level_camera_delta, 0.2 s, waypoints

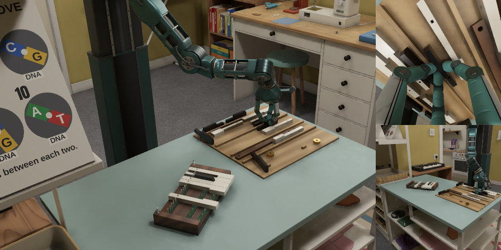R 263 797 1503, -1 100 0, -46 0 -89, 10, tips 0 -13 151, 15 9 153, -8 5 152. Base. Camera 836, -3 47 88, 100 6 0

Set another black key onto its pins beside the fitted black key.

R500488500500500499490t500502499i492495496m506497497 B500500501
